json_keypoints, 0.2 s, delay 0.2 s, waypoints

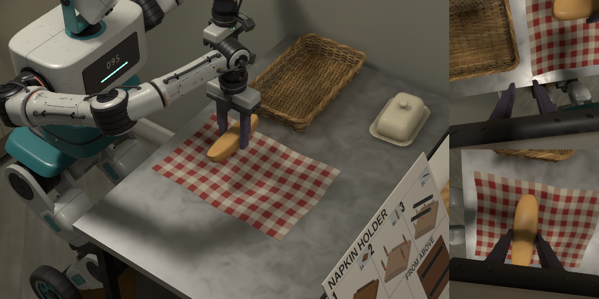R 470 65 97, 0 0 -100, 100 -4 0, 54. L 319 247 122, 0 0 -100, -4 -100 0, 42. Base. Camera 1244 -1046 1355, -42 59 -69, 82 57 -1
{"right": {"points": [469.3, 65.3, 216.9, 432.9, 66.9, 96.8, 506.6, 63.8, 97.0]}, "left": {"points": [319.3, 247.2, 241.6, 317.8, 215.8, 121.7, 320.6, 277.7, 121.5]}, "base": [0.0, 0.0, 0.000]}

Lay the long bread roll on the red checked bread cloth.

{"right": {"points": [471.9, 65.8, 161.7, 436.6, 66.7, 41.7, 507.2, 63.4, 41.7]}, "left": {"points": [319.6, 247.1, 241.5, 318.1, 215.7, 121.6, 320.8, 277.7, 121.4]}, "base": [-0.4, 0.0, 0.000]}
